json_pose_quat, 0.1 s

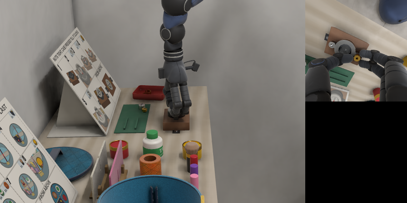R 720 -289 854, 0 0 -100, -47 88 0, 15, tips 0 -20 159, 15 18 160, -15 18 160. Base. Camera 495 1182 1459, 19 -92 -36, -98 -18 -5
{"arm": {"position": [0.720, -0.289, 0.854], "rotation": [0.002, 0.241, -0.971, -0.001], "gripper": 0.015, "thumb": [0.000, -0.020, 0.159], "index": [0.015, 0.018, 0.160], "middle": [-0.015, 0.018, 0.160]}, "base": [0.000, 0.000, 0.000]}

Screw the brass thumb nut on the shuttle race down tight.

{"arm": {"position": [0.721, -0.289, 0.854], "rotation": [0.002, 0.433, -0.901, -0.001], "thumb": [0.000, -0.020, 0.158]}}
